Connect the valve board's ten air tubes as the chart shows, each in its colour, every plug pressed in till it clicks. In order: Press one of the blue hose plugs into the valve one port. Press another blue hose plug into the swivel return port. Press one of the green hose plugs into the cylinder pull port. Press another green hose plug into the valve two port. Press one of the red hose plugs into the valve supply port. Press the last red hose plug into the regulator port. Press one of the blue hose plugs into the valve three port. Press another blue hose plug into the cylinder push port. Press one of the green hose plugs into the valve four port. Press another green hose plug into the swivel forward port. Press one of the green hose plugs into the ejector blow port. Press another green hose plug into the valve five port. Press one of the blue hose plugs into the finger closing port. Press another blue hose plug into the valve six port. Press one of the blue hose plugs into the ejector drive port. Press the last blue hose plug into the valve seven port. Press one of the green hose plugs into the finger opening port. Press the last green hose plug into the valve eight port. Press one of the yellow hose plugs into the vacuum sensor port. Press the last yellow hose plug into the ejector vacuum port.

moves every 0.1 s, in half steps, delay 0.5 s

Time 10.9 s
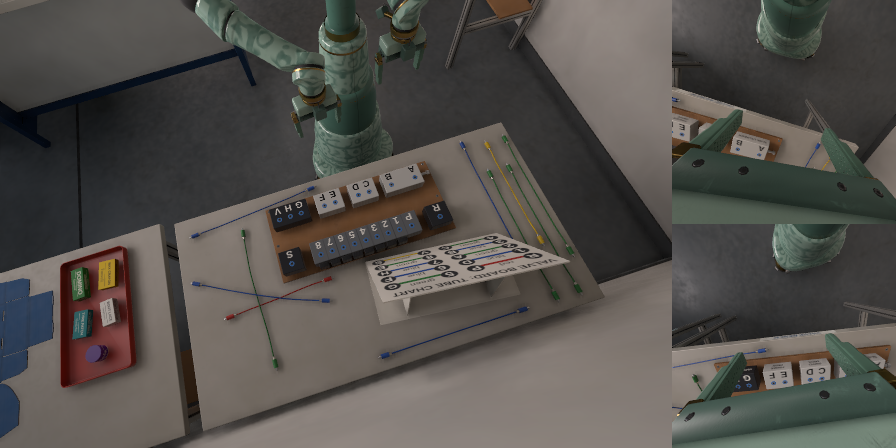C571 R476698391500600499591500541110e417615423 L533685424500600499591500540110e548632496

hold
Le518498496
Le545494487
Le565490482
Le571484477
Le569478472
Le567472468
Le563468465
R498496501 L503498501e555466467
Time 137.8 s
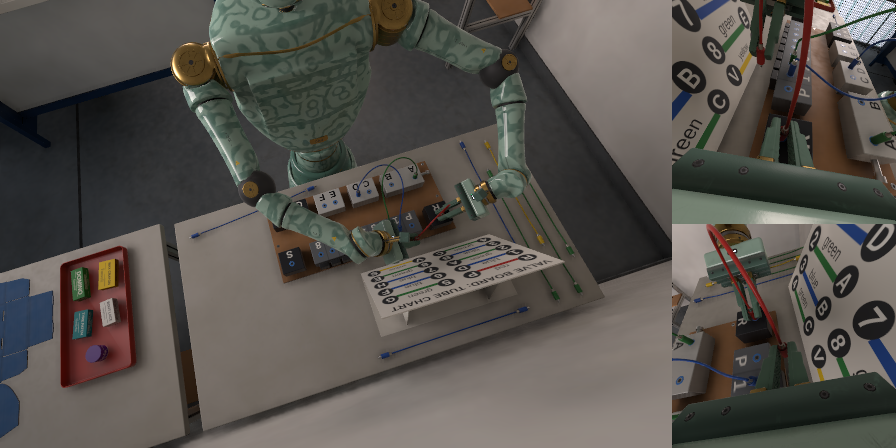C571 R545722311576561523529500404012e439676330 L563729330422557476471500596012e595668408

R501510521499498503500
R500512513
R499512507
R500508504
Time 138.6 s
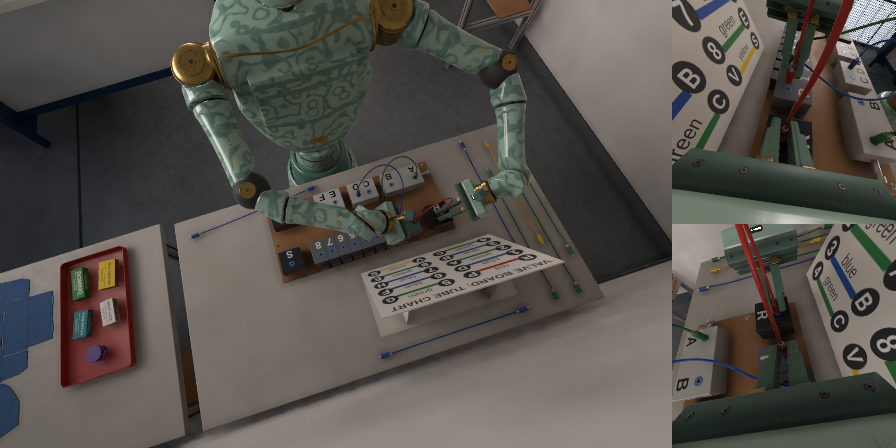C571 R545725324571567522530500405012e437676329 L563729330421557476471500596012e595668408

hold
R500498500
hold
hold
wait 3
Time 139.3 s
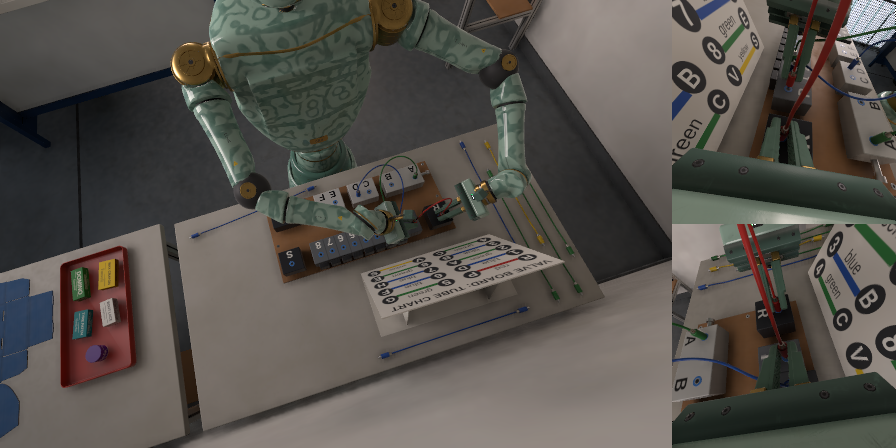C571 R545725325571567522530500405012e438676330 L563729330421557476471500596012e595668408

R499502498502502499500
R499506498501502497500
R500510500
R498512501
R500514500
R499514498
R499512498
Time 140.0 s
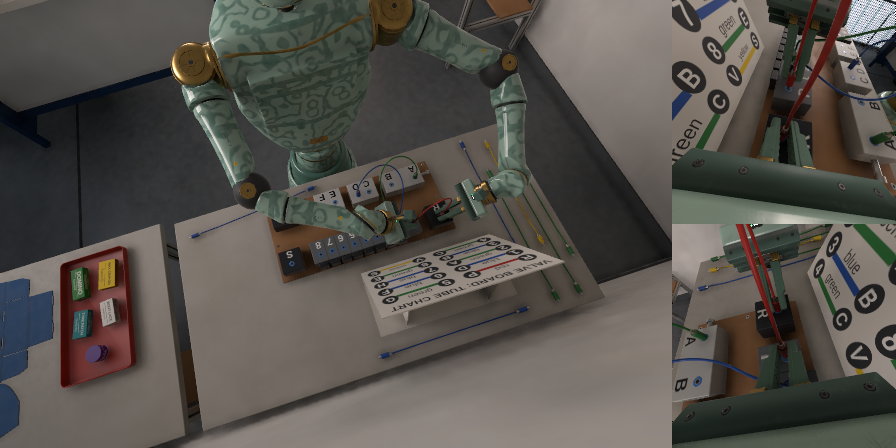C571 R545726324571567522529500404012e437677330 L563729330421557476471500596012e595668408

hold
hold
R499518498
R499524498
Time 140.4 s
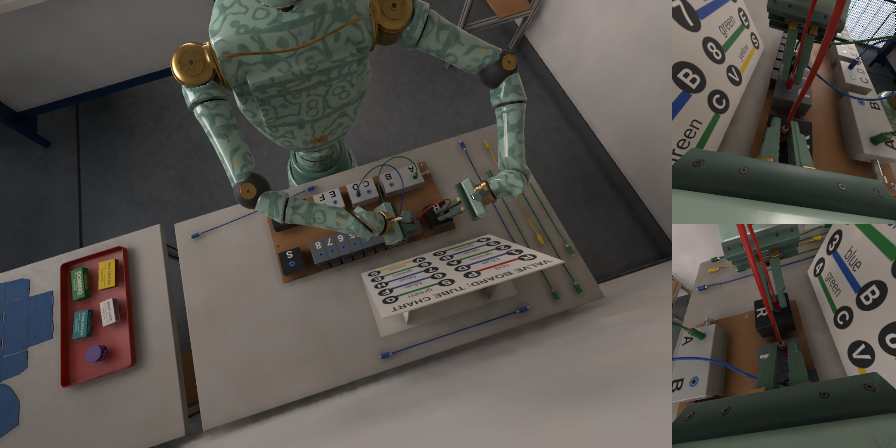C571 R545727325572566522529500404012e437678330 L563729330422557476470500596012e595668408

R499528498
R499528498
R499528498
hold
R500520500
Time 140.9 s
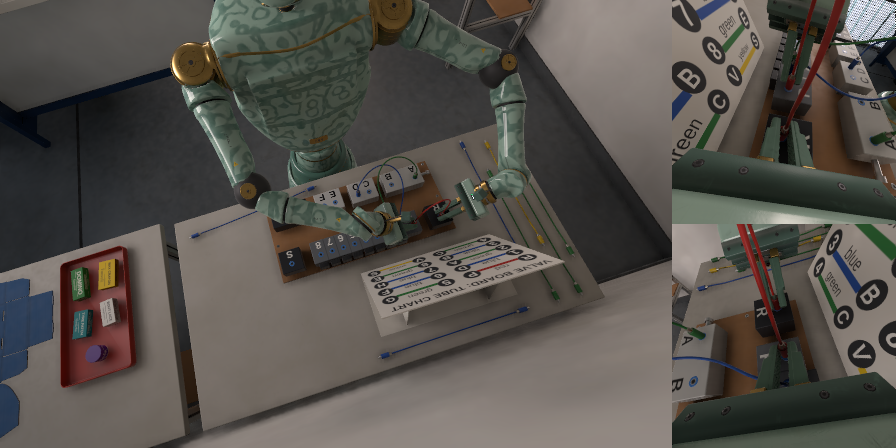C571 R545728325573565522529500404012e437678331 L563729330422557476470500596012e595668408

R500514500
hold
hold
hold
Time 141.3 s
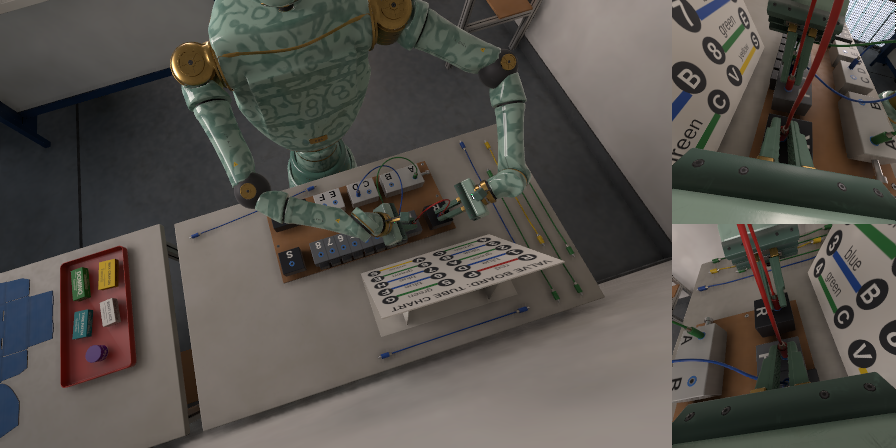C571 R545728325573564522529500404012e437679331 L563729330422557475470501595012e595668408

R499510498
hold
R496510497
R496512497
R496516497
R496520497
R496524497
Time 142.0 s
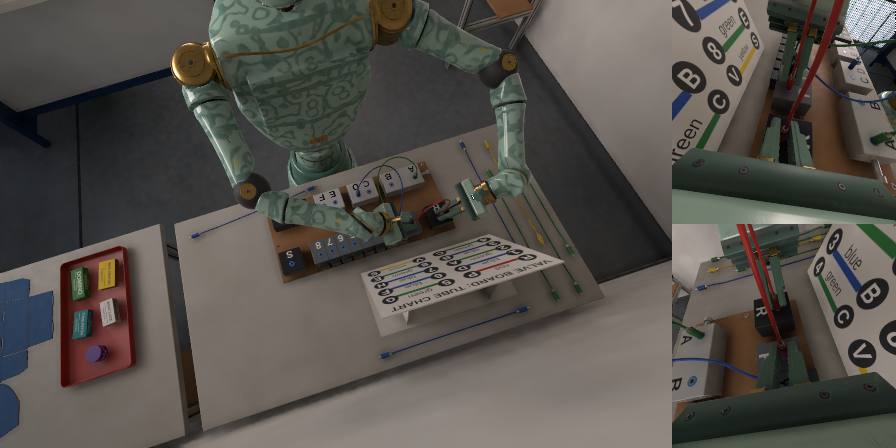C571 R545728325572565522529500404012e437678330 L563729330422557476470500596012e595668408

R496526497
hold
R496528497
hold
R496520497
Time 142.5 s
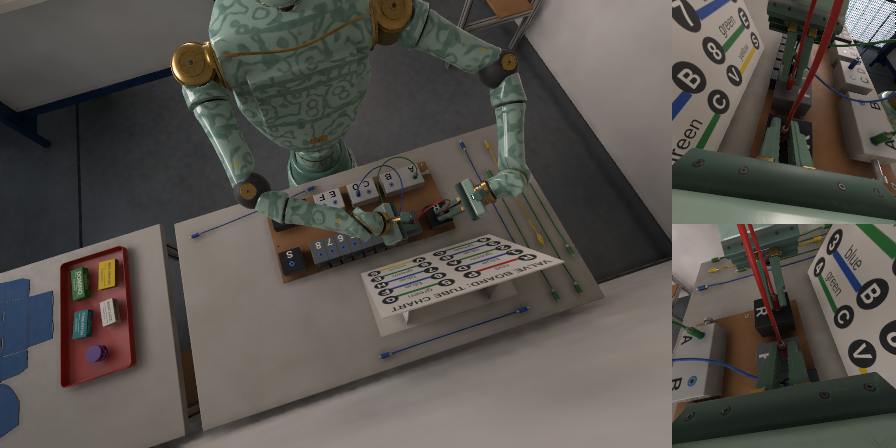C571 R545728325573565522529500404012e437679331 L563729330422557475470500596012e595668408

R496512497
R496506497
hold
hold
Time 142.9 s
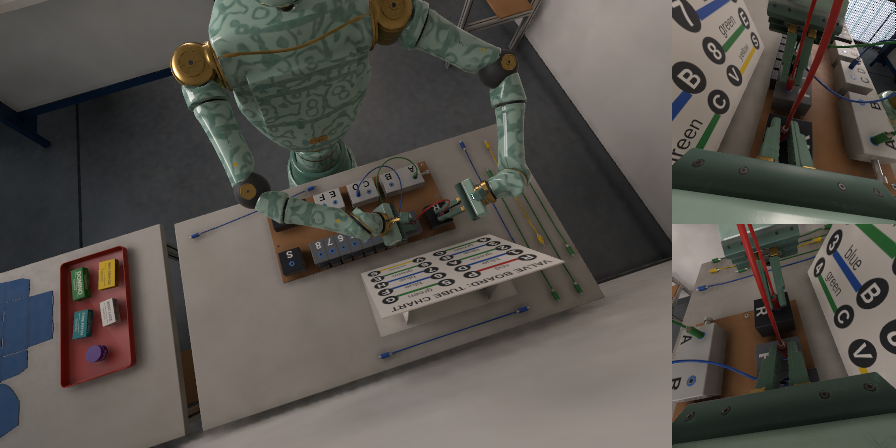C571 R545729325573565522529500404012e437679331 L563729330422557475470500596012e595668408

hold
R500500500500500500500 L500500500500500500500
hold
hold
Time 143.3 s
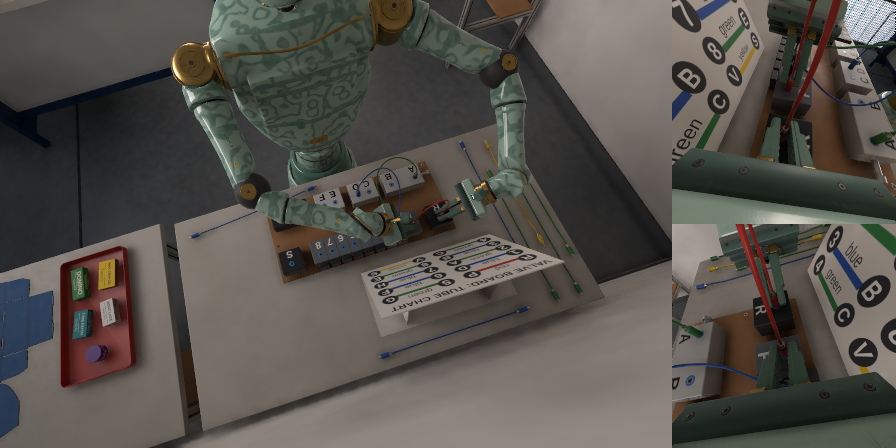C571 R545729325572565522529500404012e437679331 L563729330421557476470500596012e595668408

hold
R499500498500500500512 L499500498500500500512
hold
hold
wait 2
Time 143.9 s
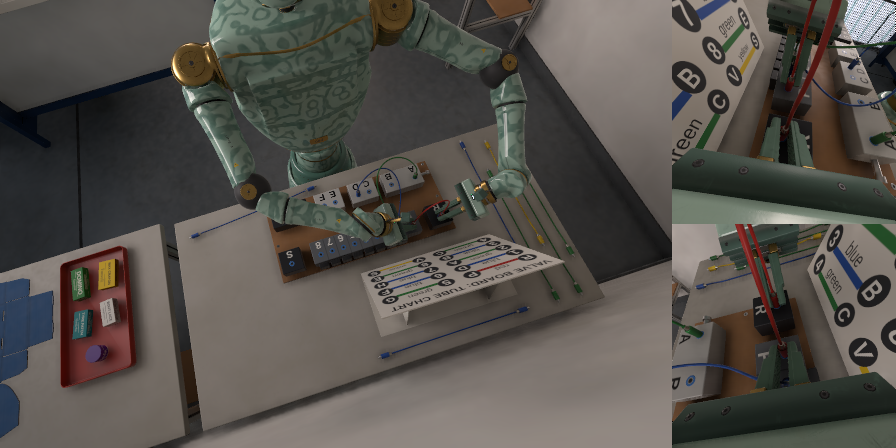C571 R545729325572566522529500404012e437679331 L563729330421557476471500596012e595668408

R498502501 L501500502
R496502500 L501502502
R490496498 L504498503
R485486496498500501500 L505494502
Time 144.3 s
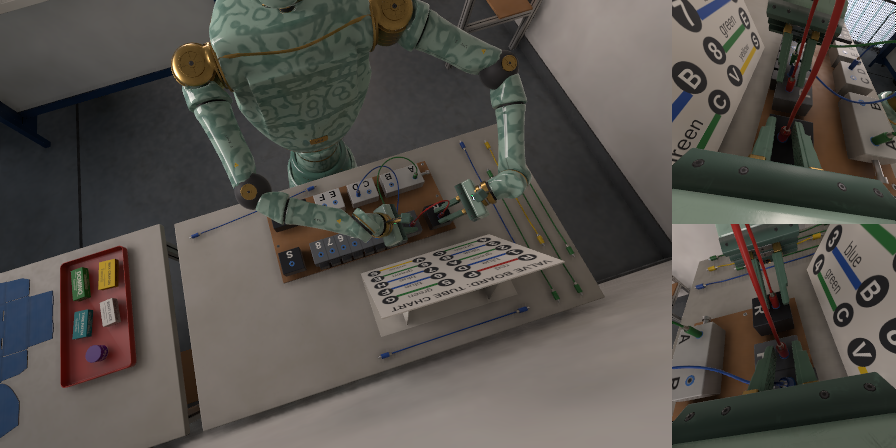C571 R545729324572566522529500404024e437678331 L563729329421557476471500596024e595668408

R478476495 L508490503
R472466491 L512488506
R467462491 L513486505
R467460491 L513484505
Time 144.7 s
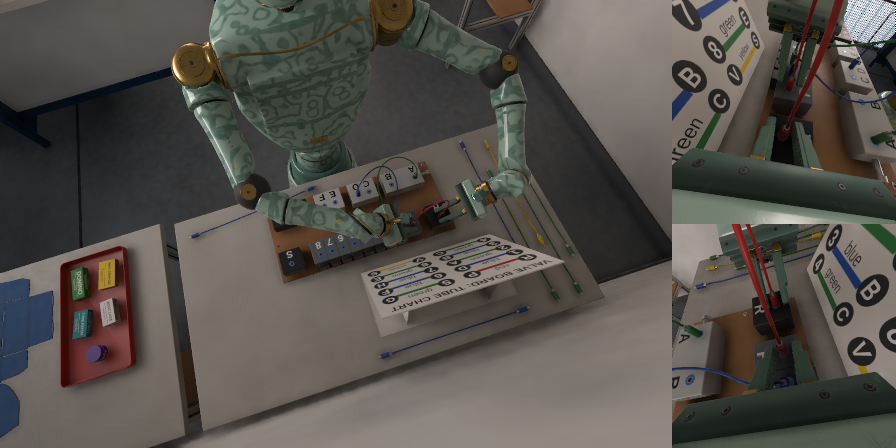C571 R544728324572566522529500404024e436678330 L564729330421557476470500596024e595668408

R467460491 L513484505
R469460490 L513484505
R469458490 L514486507
R470456492 L513486505
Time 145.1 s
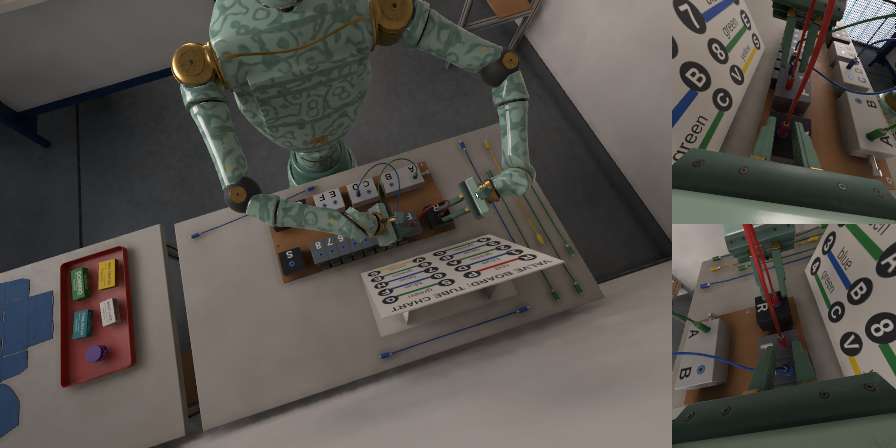C571 R539722322572566522529500404024e429675326 L566727331421557476471500596024e596666409

R471448490498500496500 L511488504
R473438484496500495500 L508490503
R470428474491500495500
R463426464492502497500 L503498501
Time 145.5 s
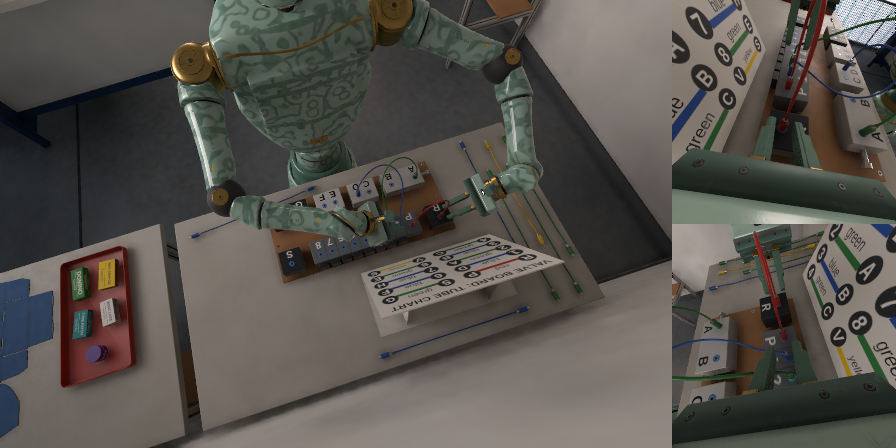C571 R532714320572566521529499404024e422670323 L569724331421557476470500596024e597665410

R450432451491508500500
R440438440492512502500
R432444432493516503500
R429450430495518504500
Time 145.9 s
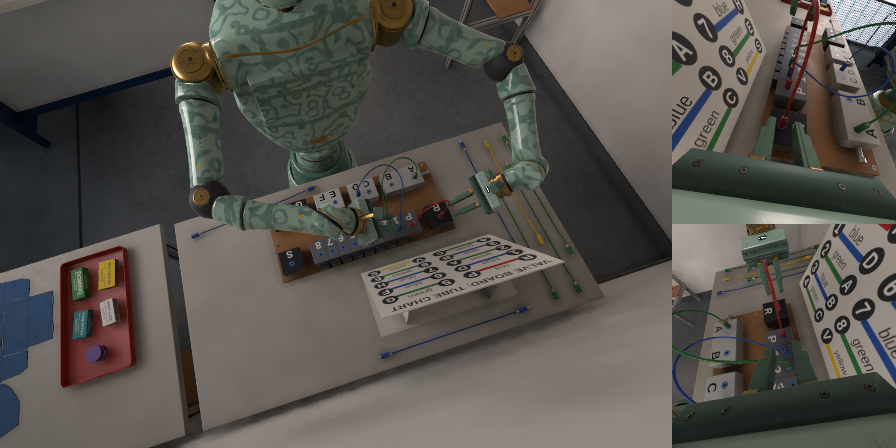C571 R526701316574565519529495404024e414664320 L571722332421557476471500596024e597664411

R428456428498522505500
R425460425500524504500
R424464423503526505500
R421470422503530505500
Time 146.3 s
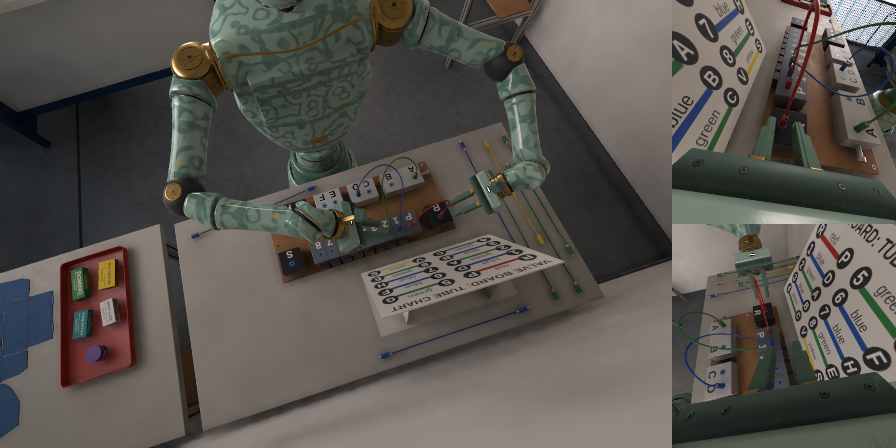C571 R514688304574566508521489403024e403655318 L571722332421557476471500596024e597664411

R420476421504532505500
R418482421506534504500
R417490420506534504500
R416494421505536502500
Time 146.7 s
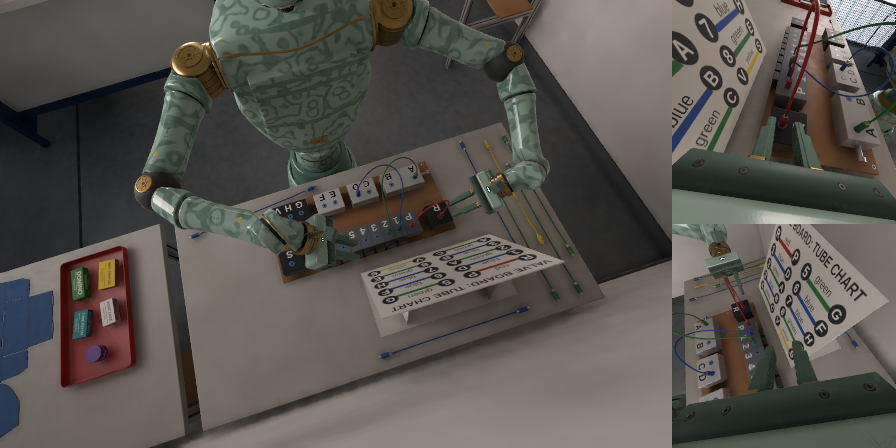C571 R498679288572569496504490401024e392649319 L571722332421557476471500596024e597664411

R416496421507536501500
R418498421507536501500
R421500422505536502500
R419500423503536501500
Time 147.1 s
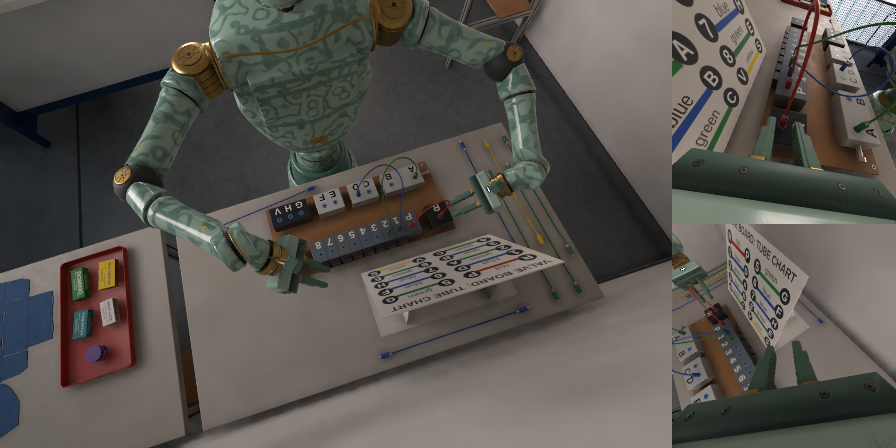C571 R481675271568571482480494402024e384646321 L571722332421557476471500596024e597664411

R424498428501534502500
R432498437501530502500
R451498453500522500500
R468498469500516500500
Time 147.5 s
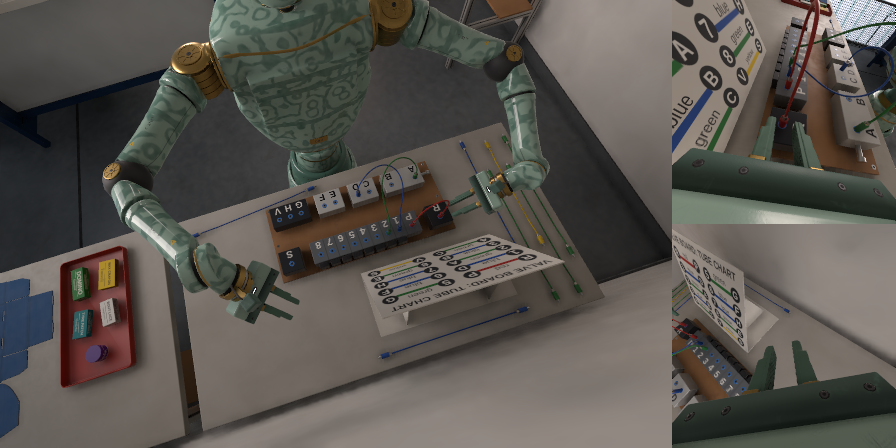C571 R464675254561573468455499411024e380644322 L571722332421557476471500596024e597664411

R482498484
hold
hold
R501500502
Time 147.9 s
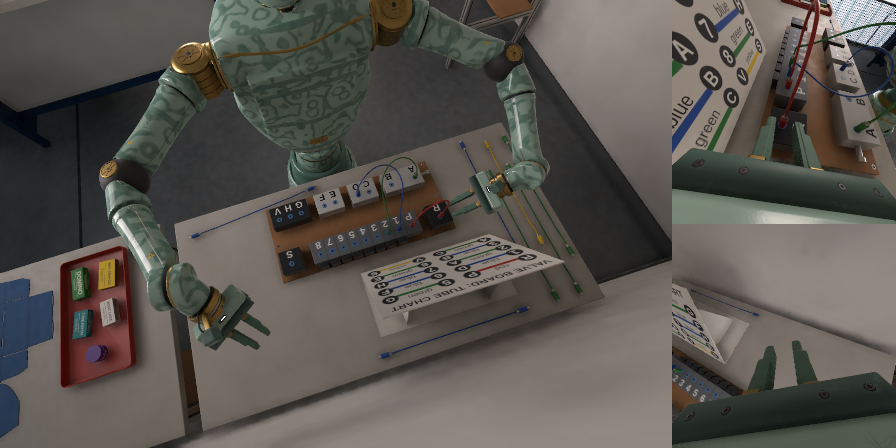C571 R450675240553573457437500422024e380644323 L571722332421557476471500596024e597664411

hold
hold
hold
hold
hold
